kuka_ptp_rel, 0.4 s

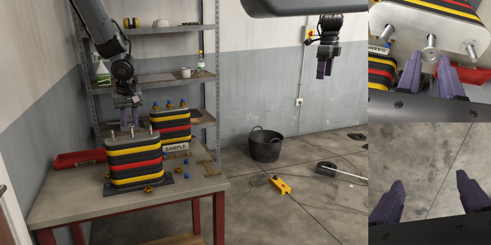R joints 98 60 -122 124 -67 -10 -71, 360 -300 348, 0 0 -100, 65 -76 0, 76. L joints 39 105 -101 123 -16 -22 105, 202 505 260, 24 6 -97, -23 97 0, 26. Torso joints 695. Base. Camera -668 359 573, 93 -5 -36, -7 -100 -5

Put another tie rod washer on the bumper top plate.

L: PTP_REL {A1 -0.19, A2 -0.37, A3 -0.31, A4 -0.29, A5 0.54, A6 -0.10, A7 -0.16}
L: GRIP(1.5)
